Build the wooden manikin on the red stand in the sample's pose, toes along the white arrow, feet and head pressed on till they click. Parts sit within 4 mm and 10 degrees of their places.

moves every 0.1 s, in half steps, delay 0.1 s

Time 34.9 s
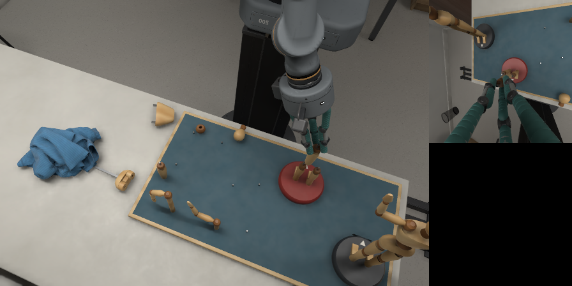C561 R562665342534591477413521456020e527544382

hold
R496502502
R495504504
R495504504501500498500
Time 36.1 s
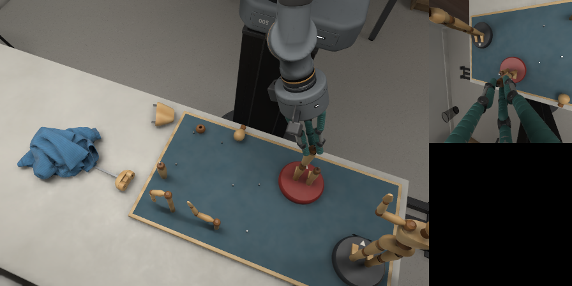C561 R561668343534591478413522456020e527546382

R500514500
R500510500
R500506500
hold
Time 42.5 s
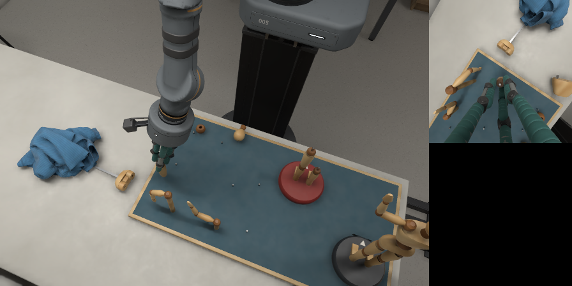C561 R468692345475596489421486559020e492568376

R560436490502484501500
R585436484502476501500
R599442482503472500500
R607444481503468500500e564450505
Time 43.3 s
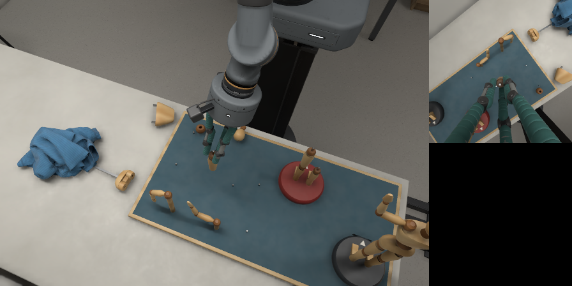C561 R506667338479596479404485525020e515545380

R614464481497466498500
R616466482497466498500
R617472481498468496500
R618476484496468495500
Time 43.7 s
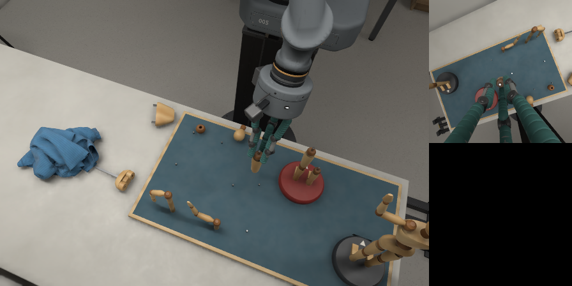C561 R531660334486595472401486500020e526539382

R620478488496468495500
R621484496498468496500
R615494504501470498500
R596506515504472501500e548510493
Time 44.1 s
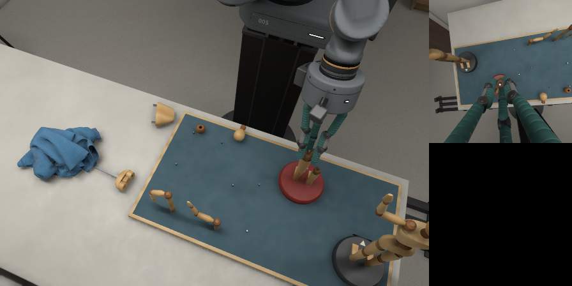C561 R557656333496595468403488477020e537537381

R574518525506476502500e543510493
R542524527506484505500e536510492
R519526522506490505500e527514491
R505526514
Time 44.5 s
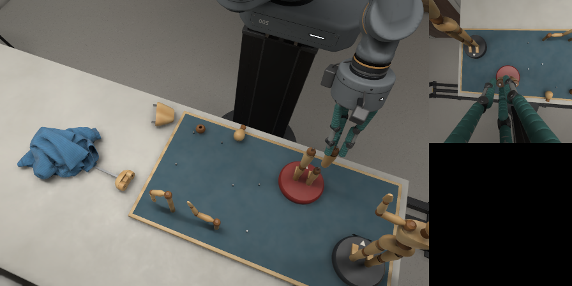C561 R571659337497596472408486462020e547539379

R499524504
R500516500500500500500
R500512500
hold
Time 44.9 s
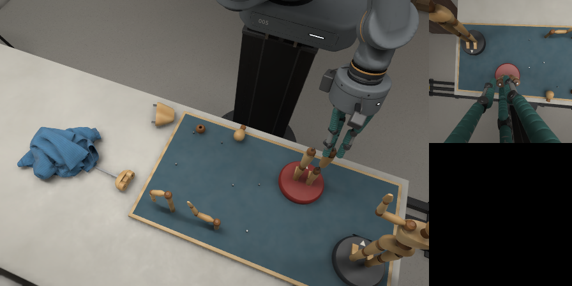C561 R571664339497596473409486461020e550542378

hold
hold
R497502500
R496504502497500500500
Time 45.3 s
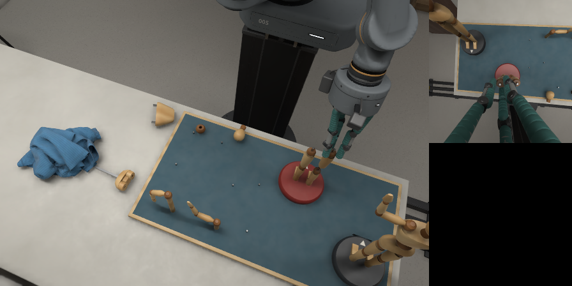C561 R571664339497596473409486461020e550542378

R496506502
R496504502497500500500
R498504499497500500500
R500506500
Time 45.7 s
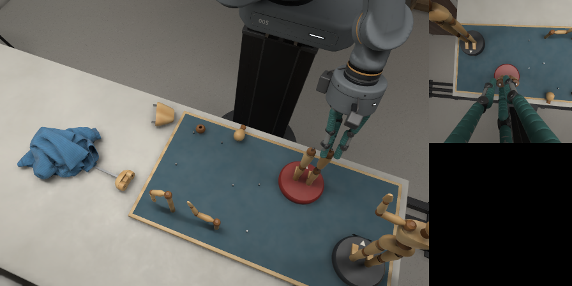C561 R570666339497596471409485461020e550544379

R500508500
R500508500
R500510500
R500510500
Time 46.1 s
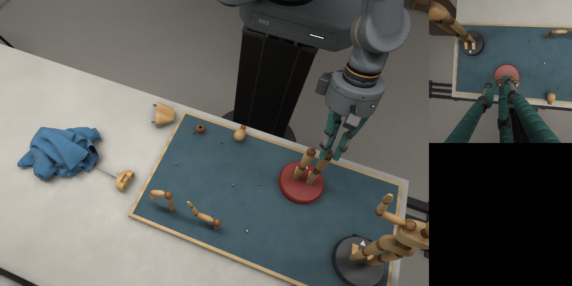C561 R570667339497596471409485461020e550545379

R500512500
R500512500
R500510500
R500506500
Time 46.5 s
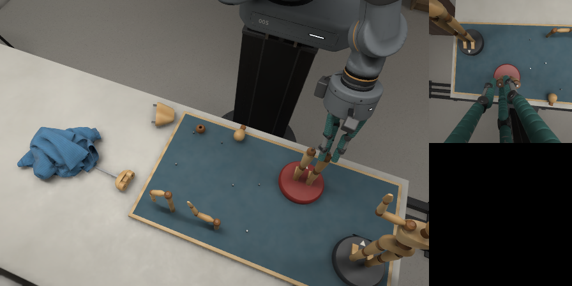C561 R570670339497596471409485461020e551547379

hold
hold
R500504500500500500515
hold
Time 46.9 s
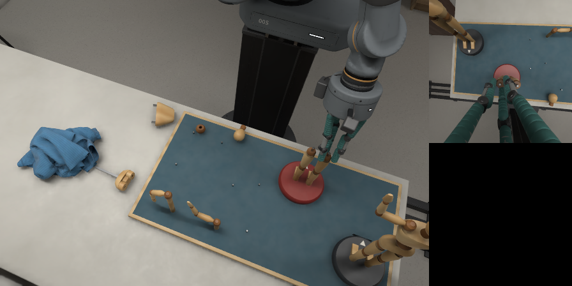C561 R570670339497596471409485461020e551548379

hold
hold
hold
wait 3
R500490503
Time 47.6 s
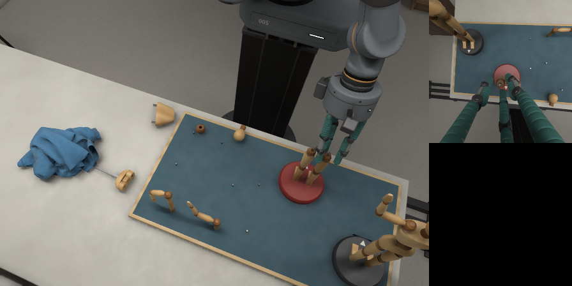C561 R570671339497596471409485461035e551548379

R501478506
R500462507
R500454507
R501458506
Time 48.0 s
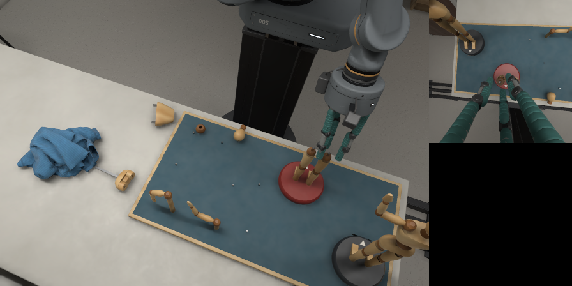C561 R570666340497595470409485461035e550544380

R500470503502500501500
R500484500
hold
hold
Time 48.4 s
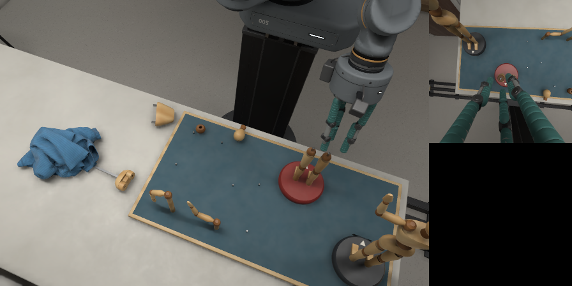C561 R571659341497596471409485461035e548539382

hold
hold
B500494500
B500483500
B500470500
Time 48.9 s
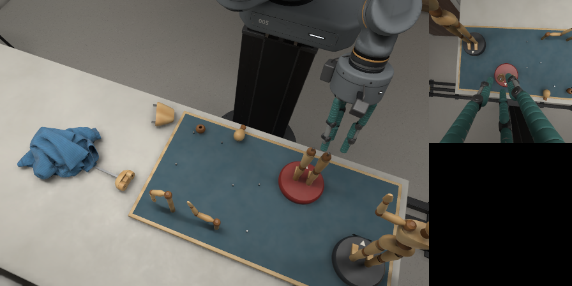C561 R570659341496596471409484461035e547539382

B500459500
B500451500
B500443500
B500438500
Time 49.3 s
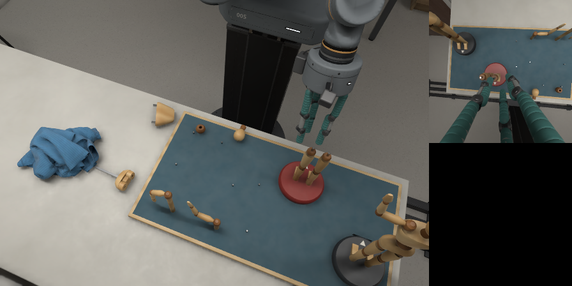C561 R555659347496596471409484461035e532539388

B500437501
B500436501
B500439500
B499443500
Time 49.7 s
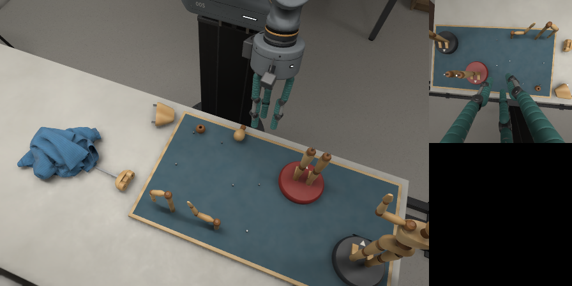C561 R529659357496596471409485461035e506539398

B499450500
B500458500
B500469500
B500481500
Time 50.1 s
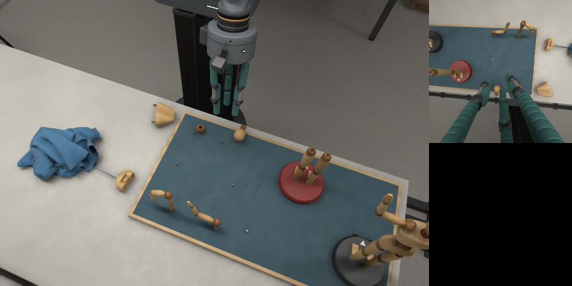C561 R508659366497596471409485461035e485539407

B500493500
hold
hold
hold
